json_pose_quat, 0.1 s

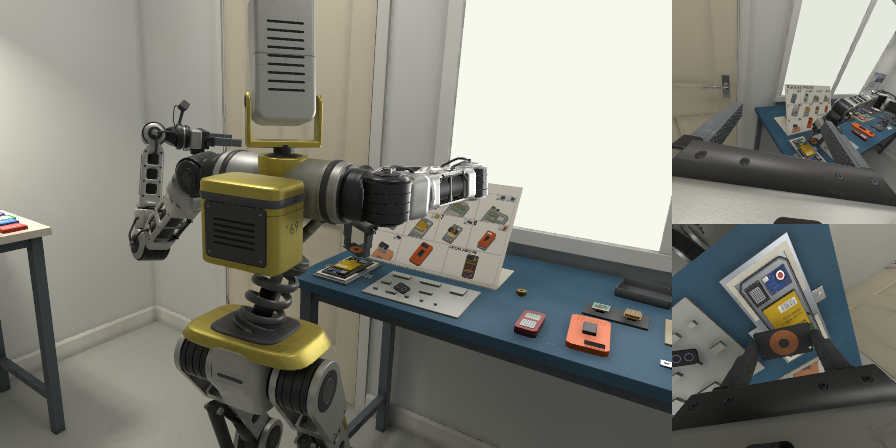R 414 -17 82, 18 10 -98, 42 89 17, 73. L 318 341 361, 77 -64 -7, -64 -77 -1, 110. Base. Camera -806 -523 500, 87 41 -26, 44 -90 4
{"right": {"position": [0.414, -0.017, 0.082], "rotation": [0.076, 0.222, 0.970, 0.070], "gripper": 0.073}, "left": {"position": [0.318, 0.341, 0.361], "rotation": [0.228, 0.687, -0.252, 0.643], "gripper": 0.110}, "base": [0.000, 0.000, 0.000]}

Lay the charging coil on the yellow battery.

{"right": {"position": [0.413, 0.001, 0.071], "rotation": [0.015, 0.111, 0.994, 0.014], "gripper": 0.063}, "left": {"position": [0.318, 0.342, 0.361]}}
